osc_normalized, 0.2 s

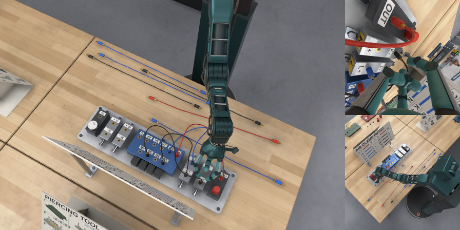R 639 236 111, 68 7 -73, 72 7 69, 30, tips 0 29 106, 17 10 153, -17 10 152. Base. Camera 975 245 1233, -40 -19 -90, -46 89 2

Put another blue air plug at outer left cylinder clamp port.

[-0.066, 0.093, 0.219, 0.127, -0.039, -0.112, 0.60, 0.000, 0.000, 0.000, 0.000, 0.000, 0.000, 0.000, 0.000, 0.000, 0.000, 0.000, 0.000]
